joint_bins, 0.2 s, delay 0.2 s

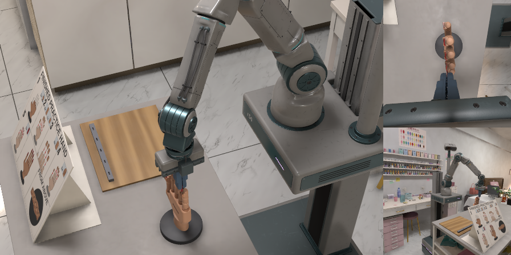R joints 9 27 38 115 -23 46 127, 472 167 234, 0 0 -100, -100 -9 0, 1. Torso joints 601. Base. Camera 796 1143 1470, -24 -66 -71, -93 35 -1

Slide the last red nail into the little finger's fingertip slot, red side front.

127 130 127 128 127 127 129 8 128 128 128 128
